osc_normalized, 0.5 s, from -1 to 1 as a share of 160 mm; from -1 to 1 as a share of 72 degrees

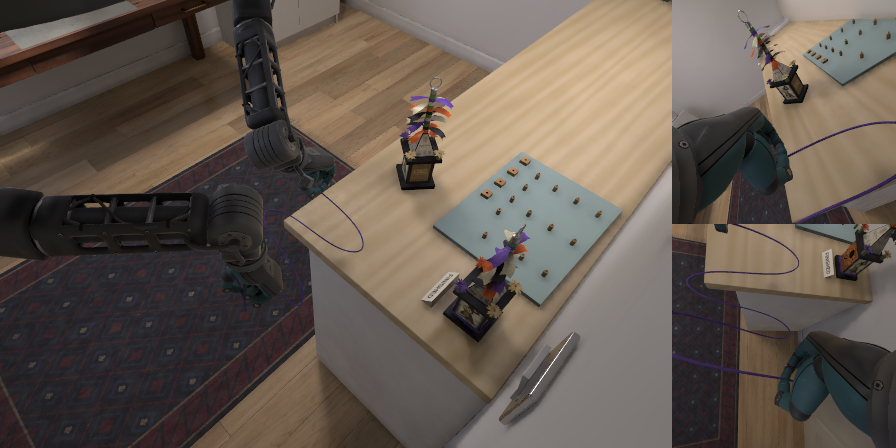R 226 -43 951, -33 -50 -80, 45 66 -60, 0, tips 18 38 106, 19 50 107, 7 45 63, -11 43 55. L 123 245 921, -1 0 -100, 9 -100 0, 0, tips 18 -39 107, 19 -51 108, 6 -45 62, -10 -43 56. Base. Camera 601 -175 1612, -44 44 -79, 69 72 1

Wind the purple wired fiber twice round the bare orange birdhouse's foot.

[0.004, 0.000, 0.058, 0.000, 0.000, 0.000, 1.00, 0.000, 0.000, 0.000, 0.000, 0.000, 0.000, 0.000, 0.000, 0.000, 0.000, 0.000, 0.000, -0.001, 0.001, 0.053, 0.000, 0.000, 0.000, 1.00, 0.000, 0.000, 0.000, 0.000, 0.000, 0.000, 0.000, 0.000, 0.000, 0.000, 0.000, 0.000, 0.000, 0.000, 0.000]
